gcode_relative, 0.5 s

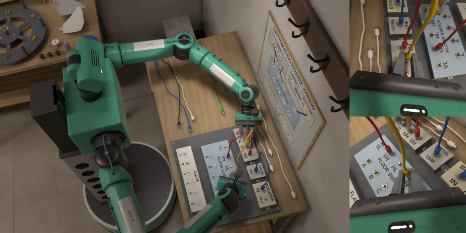R 536 -353 71, 37 65 -66, 86 -51 -1, 14. L 641 -213 74, -21 -72 -66, -96 27 1, 14. Base. Camera 291 -853 1542, 4 50 -87, 97 -23 -9

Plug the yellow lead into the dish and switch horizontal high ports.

T1 G91 G1 X1.3 Y-0.4 Z-5.9 A0.0 B0.0 C0.0 S0.0
T2 G91 G1 X-0.3 Y-0.5 Z-3.8 A-0.5 B0.1 C0.0 S0.0
